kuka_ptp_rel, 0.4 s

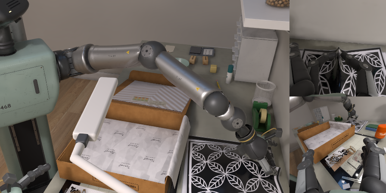R joints 55 37 -35 95 -66 29 148, 556 -15 125, -5 97 -22, 99 3 -10, 126, tips 0 -75 145, 23 74 147, 0 74 147, -23 74 147. L joints -66 144 27 48 -44 8 -112, 768 636 36, 46 48 -75, 71 -70 0, 10, tips 0 17 142, 23 -98 133, 0 -11 142, -23 -98 133. Torso joints 465. Camera 1146 -97 766, -72 44 -54, 52 85 1

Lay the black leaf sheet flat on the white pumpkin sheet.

L: PTP_REL {A1 1.15, A2 0.27, A3 -0.41, A4 -0.19, A5 -0.69, A6 0.86, A7 -0.39}
L: GRIP(21.7)
L: SET_thumb({thumb_x 0.0, thumb_y 16.8, thumb_z 4.2})
L: SET_index({index_x 0.0, index_y -1.2, index_z -0.9})
L: SET_middle({middle_x 0.0, middle_y -22.0, middle_z 7.4})
L: SET_ring({ring_x 0.0, ring_y -1.1, ring_z -0.8})
